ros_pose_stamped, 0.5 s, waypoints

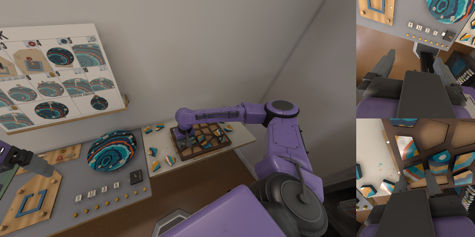R 431 -217 54, -1 0 -100, -9 -100 0, 45. L 373 276 312, 0 0 -100, 0 -100 0, 94. Base. Camera 123 -34 631, 62 -30 -72, -43 -90 0
right_pose: {position: {x: 0.4307, y: -0.2171, z: 0.0537}, orientation: {x: 0.999, y: -0.048, z: -0.004, w: 0.002}}
right_gripper: {position: 0.0451}
left_pose: {position: {x: 0.3732, y: 0.2763, z: 0.3118}, orientation: {x: -1.000, y: 0.000, z: 0.000, w: 0.000}}
left_gripper: {position: 0.0940}
base: {forward: 0.0000, left: 0.0000, turn_left: 0.000}

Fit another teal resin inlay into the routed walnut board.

right_pose: {position: {x: 0.4312, y: -0.2165, z: 0.0471}, orientation: {x: 0.999, y: -0.054, z: -0.004, w: 0.000}}
right_gripper: {position: 0.0352}
left_pose: {position: {x: 0.3729, y: 0.2757, z: 0.3121}, orientation: {x: -1.000, y: 0.000, z: 0.000, w: 0.000}}
base: {forward: 0.0000, left: 0.0000, turn_left: 0.001}
